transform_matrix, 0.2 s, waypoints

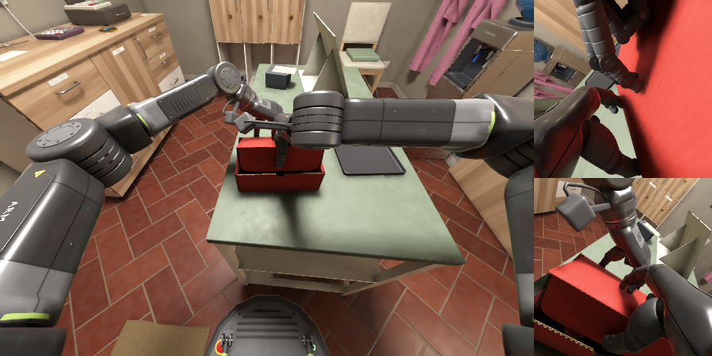R 520 -27 123, 17 11 -98, 98 5 17, 74, tips 15 2 124, 23 90 125, 6 91 126, -10 40 66, -21 39 60. L 636 -15 73, 18 -10 -98, -3 99 -11, 84, tips 15 3 124, 24 -97 126, 6 -96 125, -10 -41 66, -21 -39 59. Base. Head 0 41. Camera 168 0 444, 62 0 -78, 1 -100 0
right matrix: -0.064 0.984 0.166 0.520 0.993 0.046 0.111 -0.027 0.101 0.172 -0.980 0.123; gripper: 0.074; thumb: 0.015 0.002 0.124; index: 0.023 0.090 0.125; middle: 0.006 0.091 0.126; ring: -0.010 0.040 0.066; little: -0.021 0.039 0.060
left matrix: -0.984 -0.034 0.177 0.636 -0.053 0.993 -0.102 -0.015 -0.173 -0.110 -0.979 0.073; gripper: 0.084; thumb: 0.015 0.003 0.124; index: 0.024 -0.097 0.126; middle: 0.006 -0.096 0.125; ring: -0.010 -0.041 0.066; little: -0.021 -0.039 0.059
base: 0.000 0.000 0.000
head: 0.005 0.716

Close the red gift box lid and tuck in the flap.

right matrix: -0.069 0.976 0.206 0.513 0.992 0.045 0.119 -0.028 0.107 0.213 -0.971 0.118; gripper: 0.059; thumb: 0.016 0.007 0.125; index: 0.023 0.091 0.125; middle: 0.006 0.090 0.125
left matrix: -0.984 -0.028 0.176 0.635 -0.045 0.994 -0.096 -0.016 -0.173 -0.102 -0.980 0.071; index: 0.025 -0.095 0.126; middle: 0.006 -0.097 0.125
head: 0.003 0.717
